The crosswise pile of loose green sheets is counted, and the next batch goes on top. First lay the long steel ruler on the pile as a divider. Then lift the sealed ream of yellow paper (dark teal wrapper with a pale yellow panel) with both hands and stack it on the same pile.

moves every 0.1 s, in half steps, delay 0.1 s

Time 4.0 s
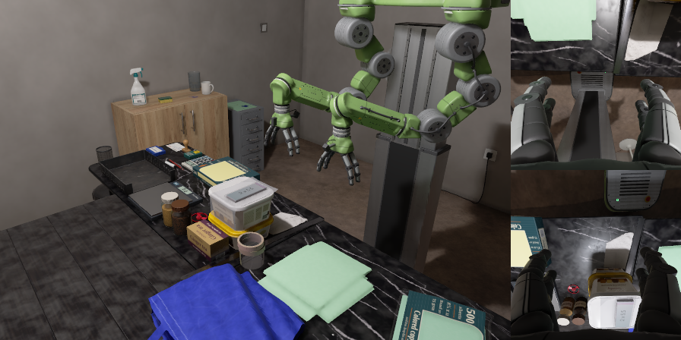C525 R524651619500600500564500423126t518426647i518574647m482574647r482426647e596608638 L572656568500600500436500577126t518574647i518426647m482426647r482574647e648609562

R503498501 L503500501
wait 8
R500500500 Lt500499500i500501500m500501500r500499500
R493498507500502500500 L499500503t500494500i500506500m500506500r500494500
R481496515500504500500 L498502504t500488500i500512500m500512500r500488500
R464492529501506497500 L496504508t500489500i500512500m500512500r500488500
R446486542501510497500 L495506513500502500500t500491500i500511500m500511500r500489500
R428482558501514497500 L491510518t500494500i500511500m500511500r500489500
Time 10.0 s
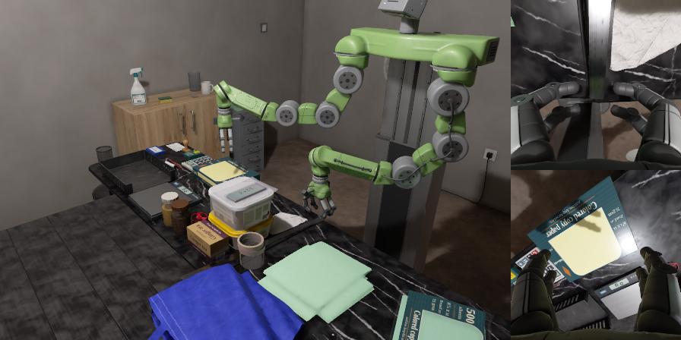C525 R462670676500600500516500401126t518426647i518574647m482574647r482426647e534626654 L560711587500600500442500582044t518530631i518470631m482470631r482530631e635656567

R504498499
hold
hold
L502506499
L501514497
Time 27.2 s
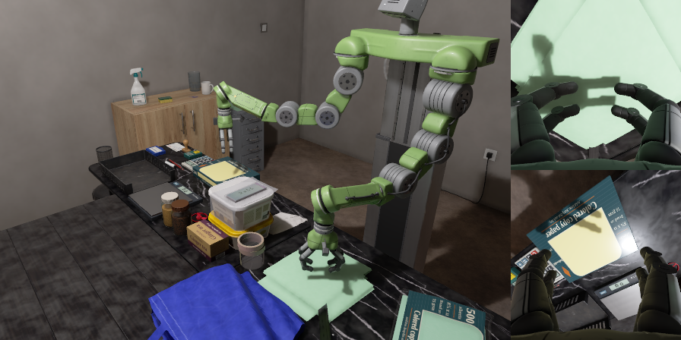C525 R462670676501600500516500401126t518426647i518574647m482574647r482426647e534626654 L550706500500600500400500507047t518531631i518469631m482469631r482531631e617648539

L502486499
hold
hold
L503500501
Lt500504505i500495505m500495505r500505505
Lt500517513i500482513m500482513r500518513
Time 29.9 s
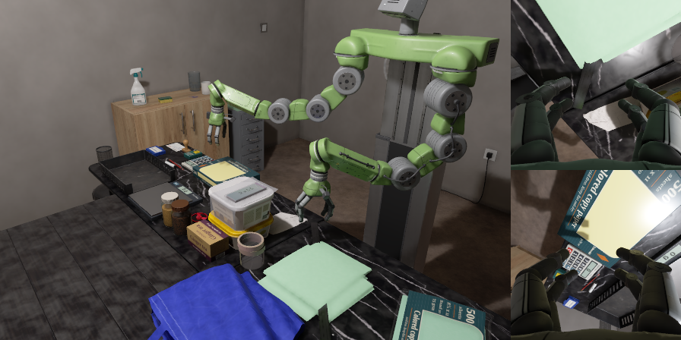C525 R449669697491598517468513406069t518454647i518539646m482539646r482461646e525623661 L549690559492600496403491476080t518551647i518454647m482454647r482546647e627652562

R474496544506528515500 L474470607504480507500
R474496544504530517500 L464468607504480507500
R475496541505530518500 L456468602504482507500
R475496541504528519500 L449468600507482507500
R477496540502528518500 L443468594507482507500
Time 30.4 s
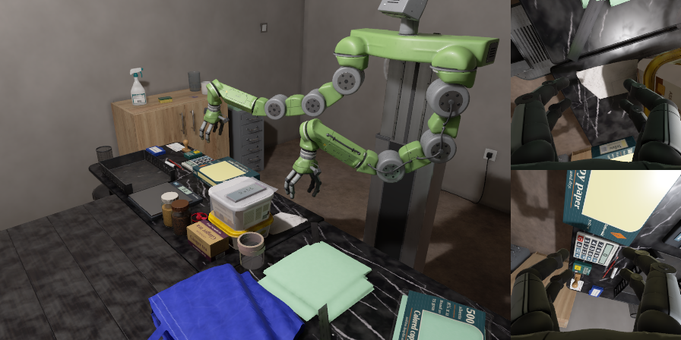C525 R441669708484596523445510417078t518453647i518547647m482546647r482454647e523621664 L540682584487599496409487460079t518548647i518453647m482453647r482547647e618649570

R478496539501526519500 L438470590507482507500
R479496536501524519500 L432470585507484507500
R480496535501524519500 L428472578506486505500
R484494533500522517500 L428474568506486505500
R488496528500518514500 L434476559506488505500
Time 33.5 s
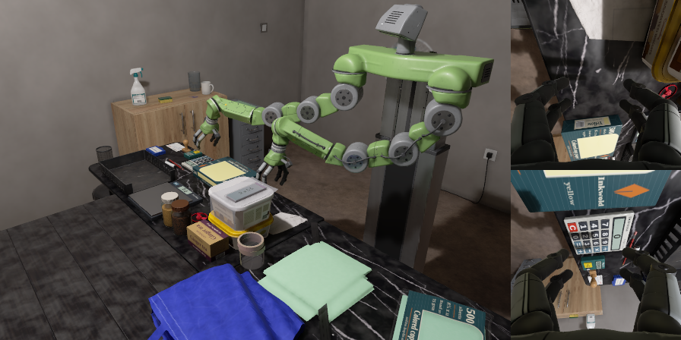C525 R432688722471591531420495440078t518453647i518547647m482546647r482454647e520634670 L513692617480598501421485440079t518548647i518453647m482453647r482547647e594652587

R503530498e498530501 L502530499e497532502
R505520497e497528502 L504520499e495528503
Re497516502 Le493516504
hold
R504496499 L503498501
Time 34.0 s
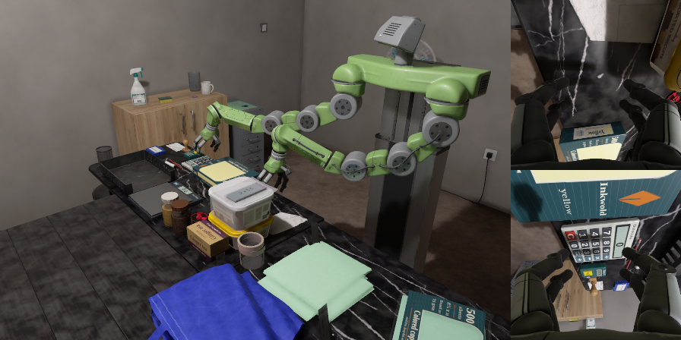C525 R431694722471591531420495440078t518453647i518547647m482546647r482454647e520641670 L513697616480598501421485440079t518548647i518453647m482453647r482547647e594658587

hold
hold
R506506498
R506516498502500499500
R507532496
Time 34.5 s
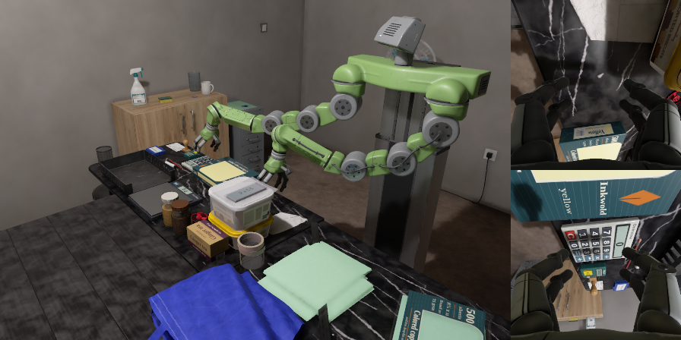C525 R432694722471590531420495440078t518453647i518547647m482546647r482454647e520641670 L513697616480598501421485441079t518548647i518453647m482453647r482547647e594658587

R507540493502500499500
R509544492501500497500
R509538489
R513524487
R518514483
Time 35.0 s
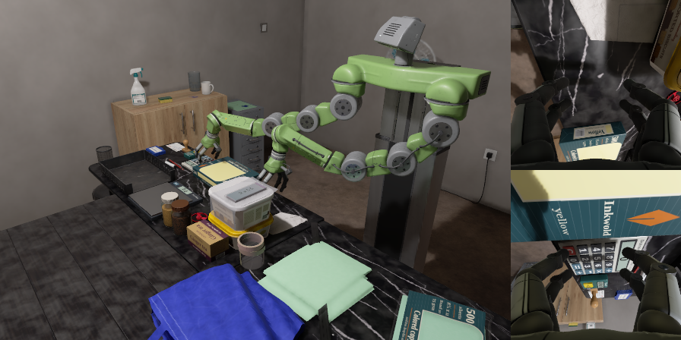C525 R432705720473591532420497440078t518453647i518547647m482546647r482454647e520643669 L513697616480598501421485440079t518548647i518453647m482453647r482547647e594658587

R521502481500500500500
R523498477499500498500
R527502469494500495500
R532506461489500491500t501500499
R539506454484500487500
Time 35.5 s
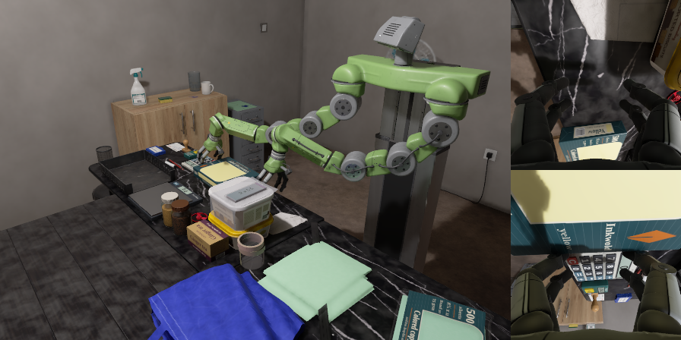C525 R436706716474591531420497440077t518454647i518547647m482546647r482454647e525652666 L513698617480598501421485441079t518548647i518453647m482453647r482547647e594658587

R541508450480500485500t501499499
R542508447477500484500 L503498498
R543510449476498482500t501499500
R543510449478498481500
R543510449478498481500t501499500
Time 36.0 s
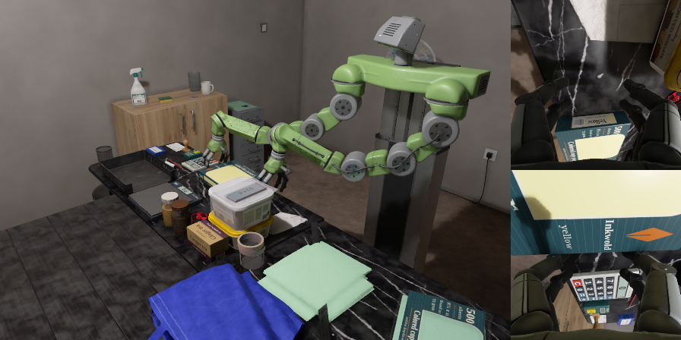C525 R445708705485598515420497440077t518454646i518547647m482546647r482454647e526654665 L513698616480598501421485440079t518548647i518453647m482453647r482547647e594658587

R543510446476498482500i500499499
R544510448476498482500
R544510451479498483500
R541508453482498484500
R537506455487498487500
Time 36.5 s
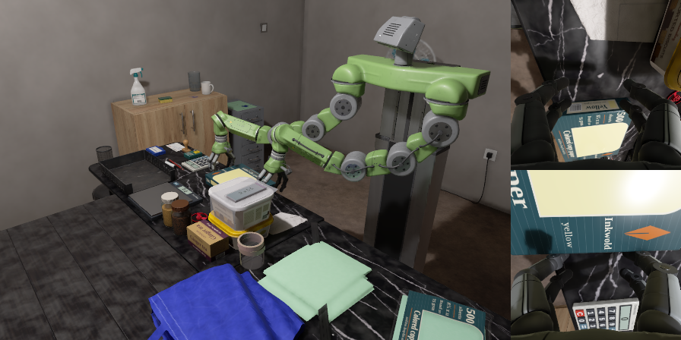C525 R455709694499600496420497440078t518453646i518547646m482546647r482454647e527653665 L513698617480598501421485441079t518548647i518453647m482453647r482547647e594658587

R532504461491498494500i500499501
R524504471
R516504482
R507504496496498501500t501499501
R496506508493500504500
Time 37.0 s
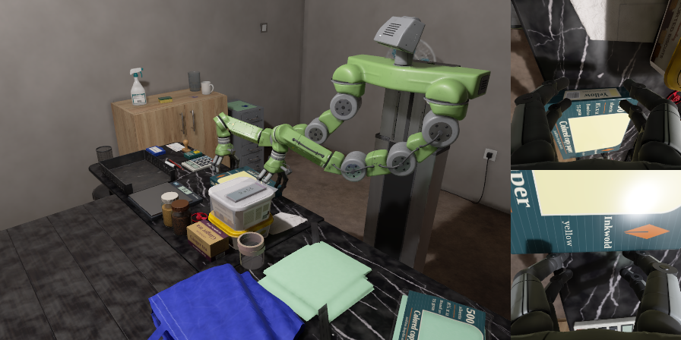C525 R461710687504599489420497440078t519453646i518547646m482546647r482454647e529656663 L513697617480598501421485440079t518548647i518453647m482453647r482547647e594658587

R492510513489500512500
R491508511488500518500 L503498501
R497506507492500513500t499501500i500501500 L504498499
hold
hold
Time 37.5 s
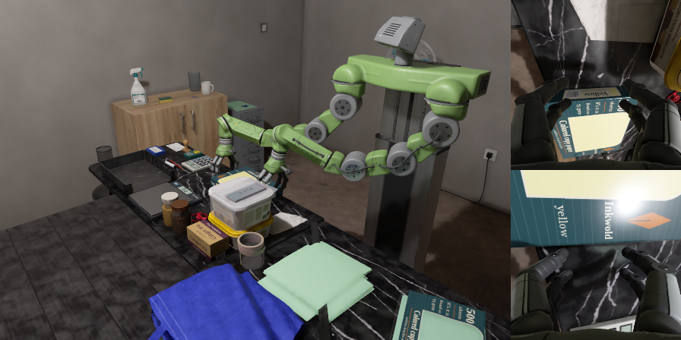C525 R458713688495598481421485441078t519452647i518546647m482546647r482454647e531658666 L513697617480598501421485441079t518548647i518453647m482453647r482547647e594658587

hold
hold
hold
R504496499 L503498501
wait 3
L502506499
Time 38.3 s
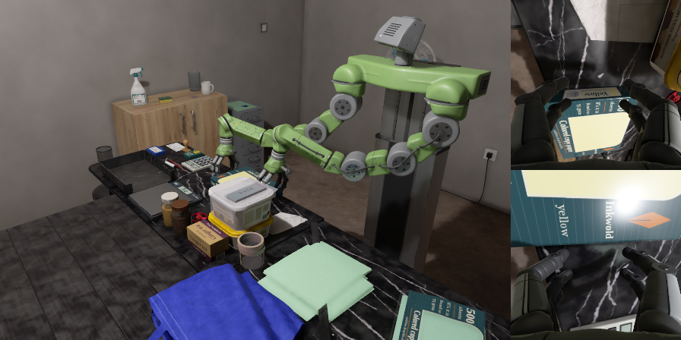C525 R459713688495598481421484441078t518453647i518547647m482546647r482454647e531658666 L513697616480598501421485441079t518548647i518453647m482453647r482547647e594658587

L501516497
R503498501500502500500 L499528496500502500500
L498540497
L499546498
R506496498 L498546501
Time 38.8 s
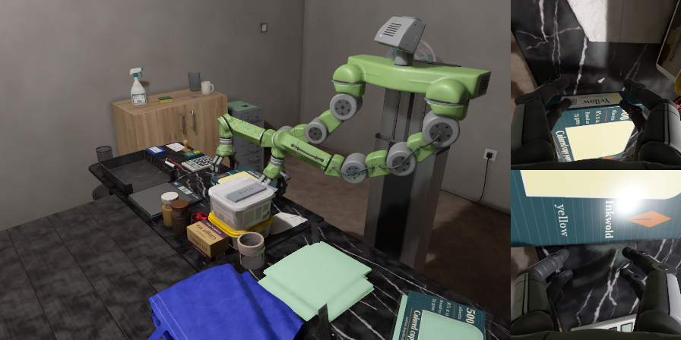C525 R458713689495598481420485441078t518453647i518547647m482546647r482454647e531658666 L512705616481598501421485441079t518548647i518453647m482453647r482547647e594660586

R508496494 L497536507
R510498490 L497524509
R513498487 L495512513
R513498484 L492502513
R512500485 L493494512
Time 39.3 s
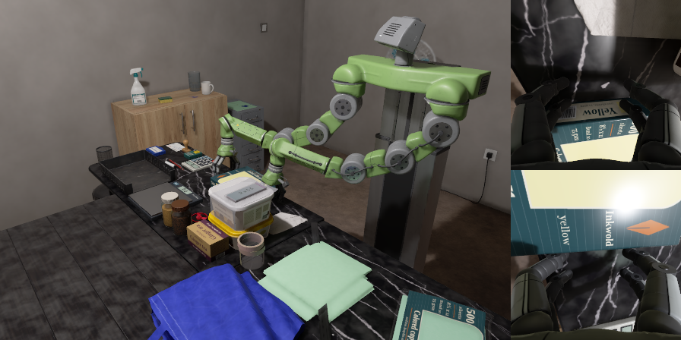C525 R461713686495598481420484441078t518453647i518547647m482546647r482454647e533661665 L510712619481598501420485441079t518548647i518453647m482453647r482547647e593659588

R508502487 L498492508
R509504484t501500499 L498490508
R509506482 L497488509r500501500
R511506480 L496486512m500499500
R511508478
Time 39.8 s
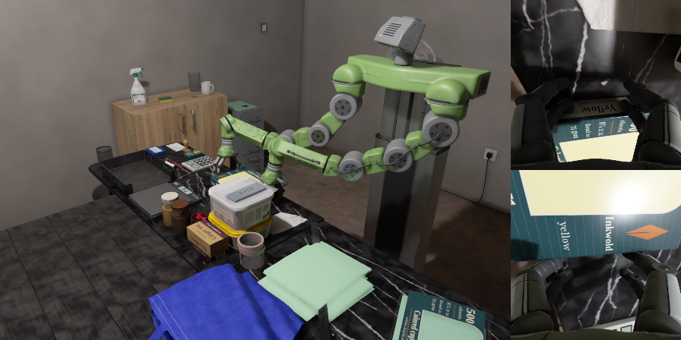C525 R461713686494598483420484442078t518453646i518547646m482546647r482454647e534662664 L510712619481598500421485441079t518548647i518453647m482453647r482547647e592658588

R510508476 L496484515
R512510475 L494482516
Rt502501500
Lm500498500
hold
Rt503501501
hold
R512502475t503502501e504498492 L494474516e493480507
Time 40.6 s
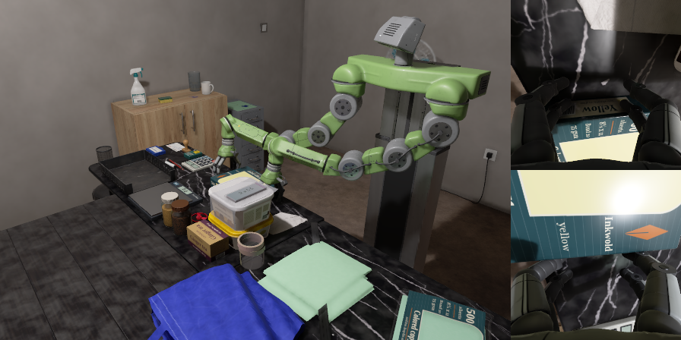C525 R461713686493598483420484442078t517452646i518546646m482546647r482454647e534662664 L510712619482598500421485441079t518548647i518453647m482453647r482548647e592658589

R514490474t503502500e504486492 L494462516e493466507
R512470475e504470492 L494442516m500498500e493450507
R511450478i500502500e501456494 L492422517r500502499e493438507
R513434479e498448497 L494410519e491432508
R514436478t504502500e498450497 L494412519e491434508
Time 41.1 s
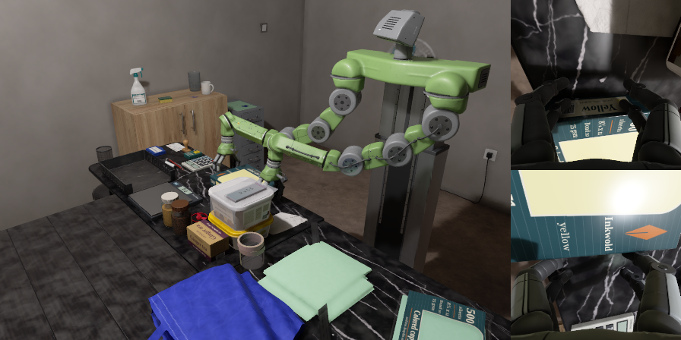C525 R461706685494598483421485441078t518453647i518546647m482546647r482454647e535654663 L510705619483599499421486440079t518548647i518453647m482452647r482547647e592648589

R511444478t504502499e498452497 L492420517r500503499e490438507
R510450479e498452497 L491426518e490438507
R510452479e498454497 L491428518m500499499e491438508
R511450478e498454497 L491426518r500503499e493440507
R511450478e498454497 L492426517e493442507
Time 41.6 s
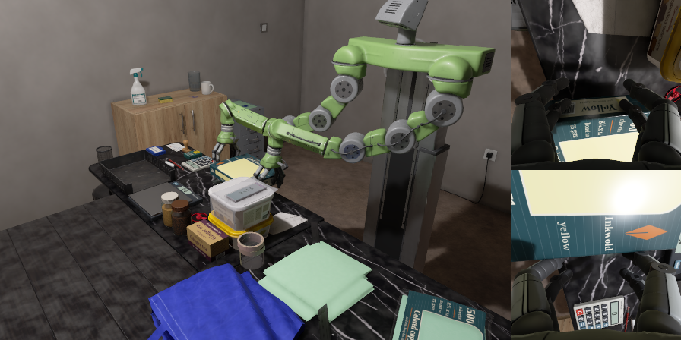C525 R461694685493598483421485441078t518453647i518546647m482546647r482454647e535644663 L510693619484599499421486441079t518548647i518453647m482452647r482547647e592638589

R511454478t504503500e498454497 L492428517r500504499e493442507
R513464479e498458497 L492440517e493444507
R513478479i500503499e498474497 L492454517e493460507
R511490478t503503499
R511496478t503503499i500503499
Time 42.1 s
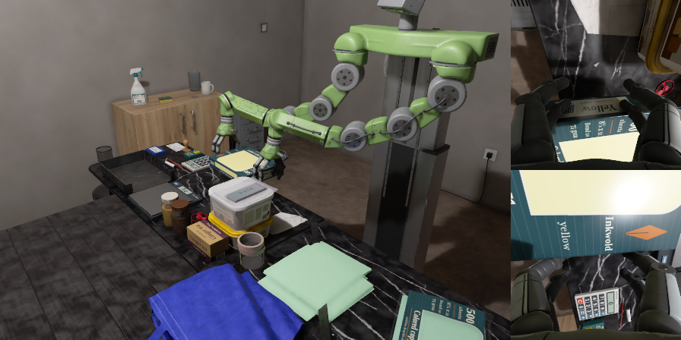C525 R461684685493598484421485441078t519453647i518546647m482546647r482454647e535633663 L510684619483599499421486441079t518548647i518453647m482452646r482547646e592628588

Lr500504500
Lm500499500
L494470519
Rt503503500
R511490478 L492468517
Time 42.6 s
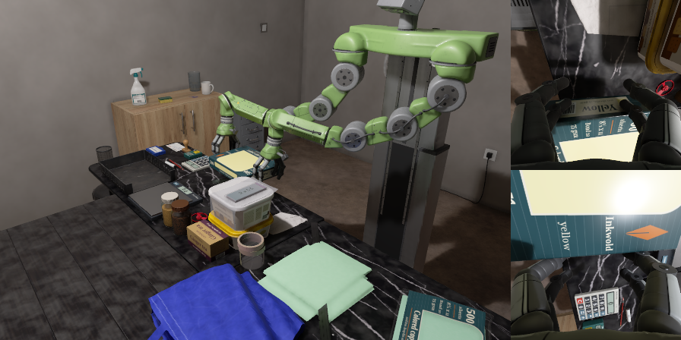C525 R461685685493598484421485441078t519453646i518547646m482546647r482454647e535633663 L510684619483599499421486441079t518548647i518453647m482453647r482548647e592628588

R509486477 L490462517
R505474475 L487452513
R503464472 L486442512
R500450471 L484432508m500498499r500504499
R497440468 L481422508
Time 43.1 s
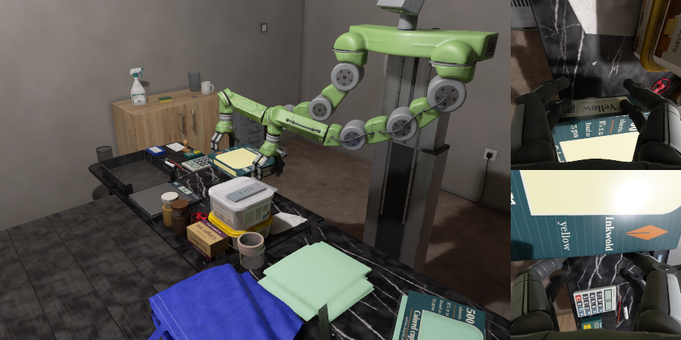C525 R459680684494598484421485440078t519453647i518547646m482546647r482454647e534632663 L509679618483599499421486441079t518548647i518453647m482453647r482548647e592627588

R495428467 L480410506
R492422467t503504499i500503500 L480404506m500497500
R490420463 L481402504504502507500
R490420461494500499500 L483404500
R496426452 L489410491
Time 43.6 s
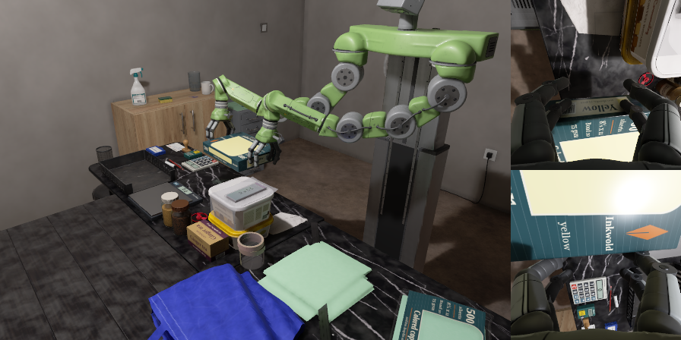C525 R455663681494598483421485440078t518453646i518547647m482546647r482454647e529623663 L505663615483599499421486440079t518548647i518453647m482453647r482548647e587619588

R504434442e489456481 L494420480504502507500e488474501
R511446427495500496500t503503500 L504436466
R518458416 L510446454m500497499
R526472403 L518460442
R532478391494500499500 L524468433503502505500m500496499r500503500
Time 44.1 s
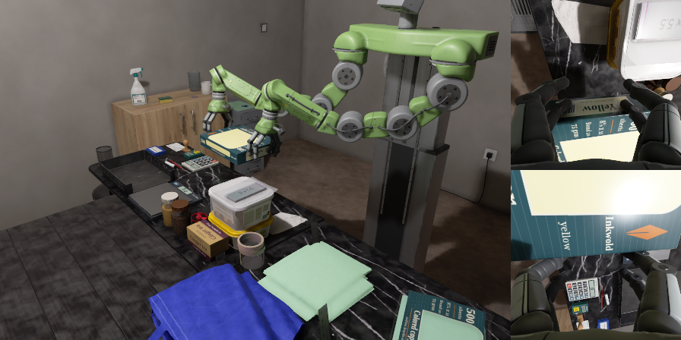C525 R455651668494598484422485440078t518453647i518547647m482546647r482454647e528615657 L505651603482598499422485439079t518548647i518453647m482453647r482548646e586617583

R538484385 L530476426
R538488382 L530478424
R540490381493500497500 L530480424505502504500
R540488381 L530480424
R541488383493500497500 L529480425
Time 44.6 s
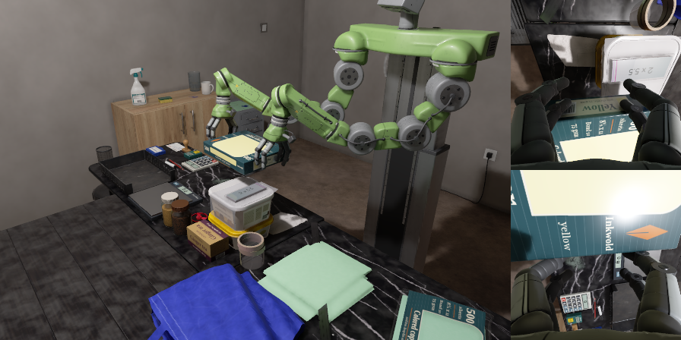C525 R462650643494599484422485439077t518453647i518547647m482546647r482454647e536619645 L513650578482598499423485438079t518548647i518453647m482453647r482548647e593623571

R541490383 L529480425m500496499
R542490380493500497500 L529482425503502505500
R542488380 L529482425
R544488380 L527482426505502504500r500503499
R545488382493500497500 L528482428
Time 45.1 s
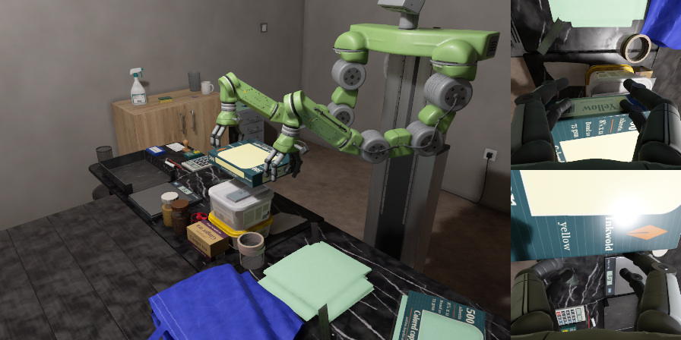C525 R469650617494599484423485438078t518453647i518547647m482546647r482454647e543621634 L521650553482598498423485438079t518548647i518453647m482452646r482548647e600626559

R545488382i500502499 L528482428
R545488382492498496500 L528482428503502505500
R549488384 L529484429
R555488385t504503499 L532484430
R561488386 L538482431
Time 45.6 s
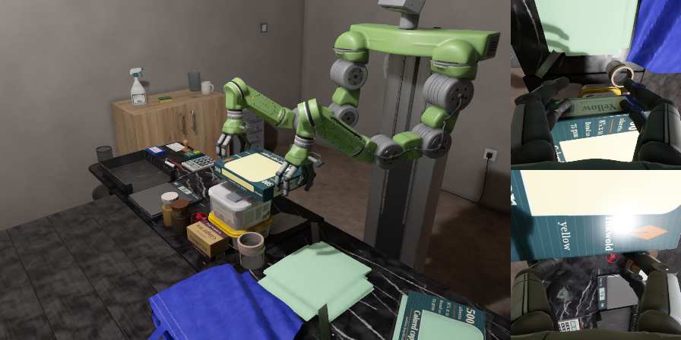C525 R478650592494599484423485438078t518453647i518547646m482546647r482454647e547623624 L530651528482598498424485437079t518548647i518453647m482452646r482548647e606627549

R566488390 L542484433505502504500
R571488391493498497500 L545484435
R575488393t504503500 L548486439
R577486397 L550486439503502505500m500497500
R578488398 L550486442
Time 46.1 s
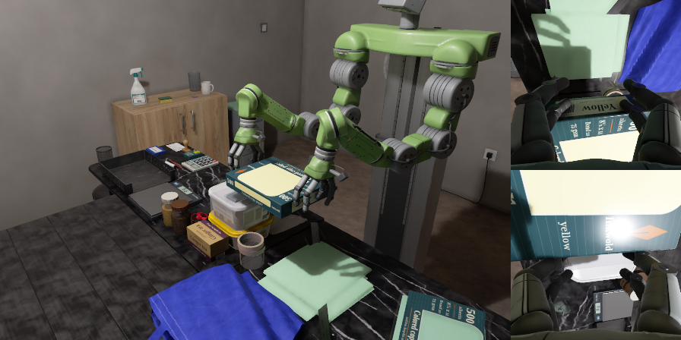C525 R491651569494599484424485437078t519453646i518547646m482546647r482454647e553626615 L543651505482598498424485437079t518548647i518453647m482452646r482548647e613626540

R580488397 L549486440
R580486397 L548486439
R580486397 L548488439
R578486398492498496500 L546488440504500507500
R577490404 L545494445
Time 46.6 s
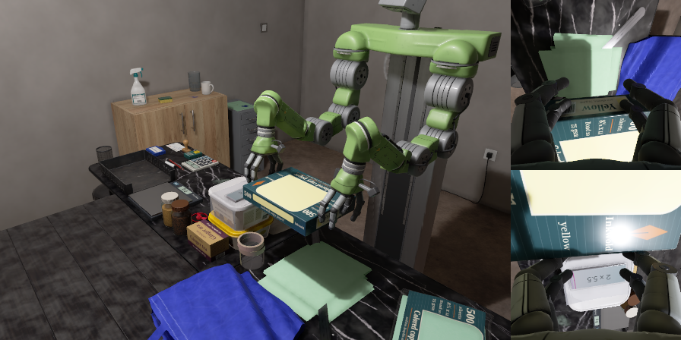C525 R506652547493599484424485437078t519453647i518547646m482546647r482454647e558628605 L559651483482598498424485437079t518548647i518453647m482452647r482548647e620625531

R574498413 L541500453
R569510427i500502500 L533512463
R560522440 L525524476
R552538455 L516538492
R544550468 L511552505
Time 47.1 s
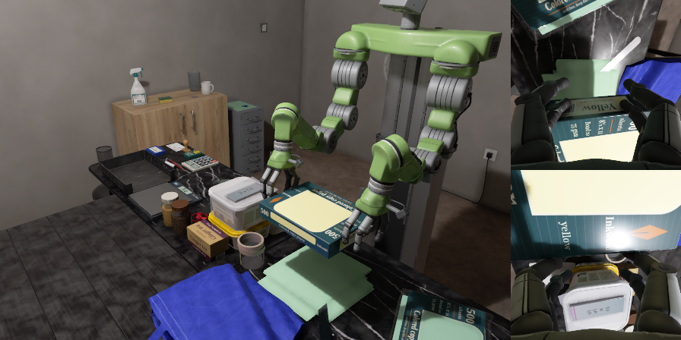C525 R519660530493598484424485436078t519454647i518547647m482546647r482454647e563636596 L572660466482598498424485436079t518548647i518453647m482452647r482548647e627629524

R539560479t504502500 L504566517r500504499
R534568486 L499574523
R532572490 L498578526505502504500
R532572490 L499578527m500498500
R531570489t503502499 L497574528
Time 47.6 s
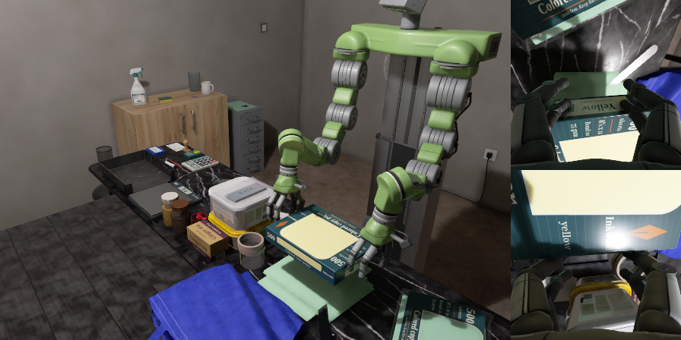C525 R523680529494598484424485437078t519453647i518547647m482547647r482454647e566646599 L576680465483598498424486437079t518548647i518453647m482452647r482548646e630639526

R529564490 L496570527
R527554489 L494562526
R525548488i500501499 L494554526r500504500
R521538485 L491542526m500498499
R519528485 L490536524
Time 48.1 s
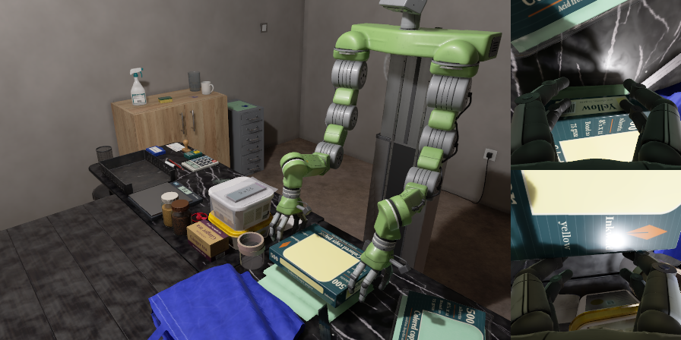C525 R526701530494598484424485437078t519453646i518547647m482547647r482454647e571654605 L578701466483598498424486437079t518548647i518453647m482452647r482548647e634648531

R518520483 L487528523
R516514484 L487522523
R515510483t503502500 L486516522
R515508483 L484514523m500499499
R515500483i500502500 L484508523
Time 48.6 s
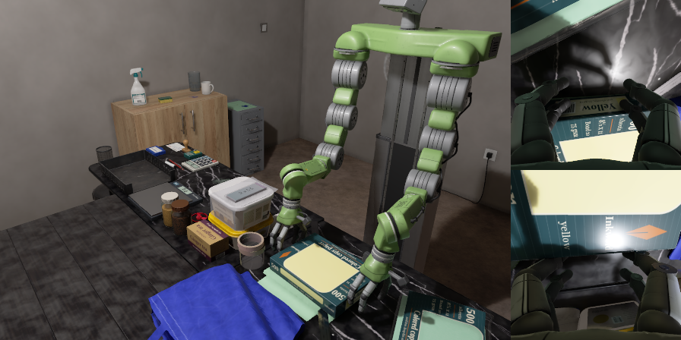C525 R526709530494598484424485437078t519453646i518547646m482547647r482454647e572655606 L578709466482598498424485437079t518548647i518453647m482452647r482547647e634650531

R516494484 Lm500499500
R515494483495500496500
Lr500504500
Lm500499500
Ri500501501
